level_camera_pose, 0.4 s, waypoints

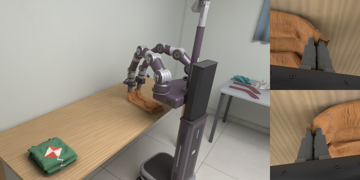R 92 831 1898, -12 99 4, 69 11 -71, 7. L 7 832 1823, -3 99 12, -69 -11 72, 7. Base. Camera 920, 3 41 91, 100 -7 0
R523708725488599504569511429007 L502708706497599512431489572007 B500500500

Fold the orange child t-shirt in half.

R528703719484599507569516429008 L507704700494599515432485571008
